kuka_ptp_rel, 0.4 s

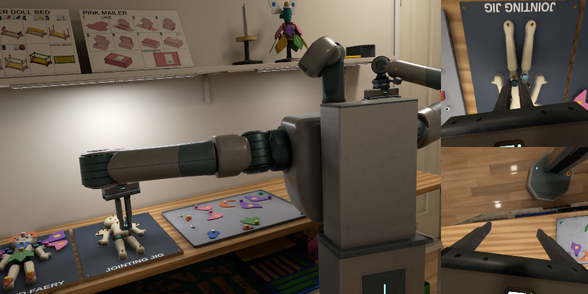R joints 127 72 -96 120 -64 109 -127, 420 -404 1112, 0 0 -100, 0 100 0, 128. L joints 69 92 -75 99 90 -83 30, 428 657 849, 0 0 -100, -39 92 0, 18. Torso joints 632. Base. Camera -920 519 1356, 97 -18 -18, -19 -98 -8

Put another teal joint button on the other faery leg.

L: PTP_REL {A1 -0.03, A2 -0.01, A3 0.00, A4 0.22, A5 -0.13, A6 0.16, A7 0.21}
L: GRIP(0.0)
